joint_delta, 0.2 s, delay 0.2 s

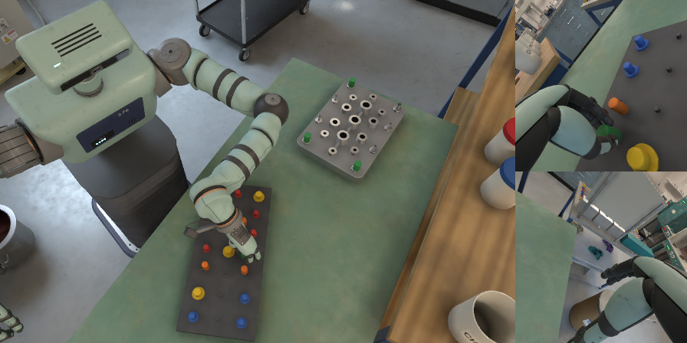R joints 156 95 -93 103 -123 116 -169, 508 -325 334, 0 0 -100, 98 -21 0, 81, tips 13 -10 103, 18 89 104, 3 90 105. L joints 101 41 -67 96 88 -112 121, 625 43 44, -1 0 -100, -98 -18 1, 11, tips 13 -26 104, 20 -48 104, 5 -51 105. Torso joints 101. Base. Camera 845 -125 908, -37 35 -86, 68 74 1

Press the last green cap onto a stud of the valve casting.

Rt500500500 L506503502501509495501489t501489497i499505498m500508497 B500500500
